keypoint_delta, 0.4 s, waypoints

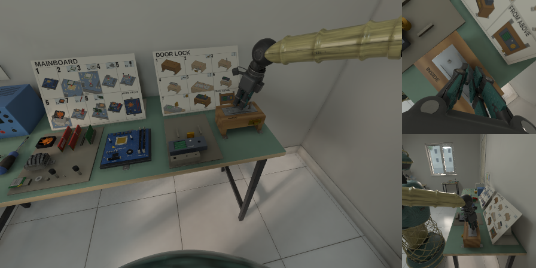R 172 428 666, -19 97 16, 67 1 74, 14. Camera 1343, 0 68 74, 100 0 0

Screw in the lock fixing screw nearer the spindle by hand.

R503500511509500448461500466
